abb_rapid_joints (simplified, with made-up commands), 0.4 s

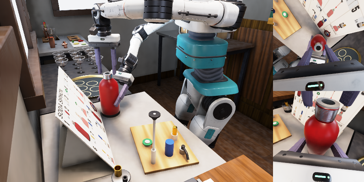R joints 57 20 -94 90 -161 31 -130, 526 106 815, 51 63 -59, 77 -63 0, 93. L joints 98 22 -100 81 99 -85 131, 518 95 968, 0 0 -100, 96 -29 0, 56. Torso joints 387. Base. Camera 487 972 1295, -11 -89 -45, -99 13 -2
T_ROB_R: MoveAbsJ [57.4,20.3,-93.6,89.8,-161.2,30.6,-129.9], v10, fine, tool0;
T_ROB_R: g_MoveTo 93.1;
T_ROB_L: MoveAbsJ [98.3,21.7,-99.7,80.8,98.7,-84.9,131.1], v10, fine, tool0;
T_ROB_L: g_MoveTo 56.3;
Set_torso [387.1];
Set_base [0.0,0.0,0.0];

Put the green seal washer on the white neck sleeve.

T_ROB_R: MoveAbsJ [57.4,20.3,-93.6,90.0,-161.1,30.7,-129.9], v10, fine, tool0;
T_ROB_R: g_MoveTo 82.9;
T_ROB_L: MoveAbsJ [100.1,28.3,-98.3,84.3,99.2,-87.6,128.2], v150, fine, tool0;
Set_base [-0.1,-0.1,0.0];
